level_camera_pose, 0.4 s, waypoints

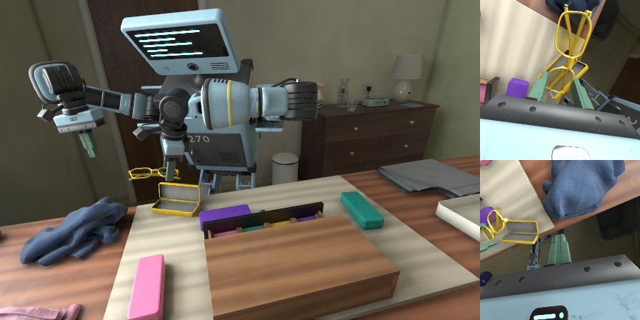R -444 241 667, 12 99 -1, -99 12 2, 0. L -224 300 641, -29 94 15, -34 -25 91, 45. Base. Camera 1277, -2 39 92, 100 5 0
R389560417512599499401512502000 L444575410471594515466475591045 B500500500

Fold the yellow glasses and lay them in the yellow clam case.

R381560419500600501400500499000 L441582411501599513507487599040
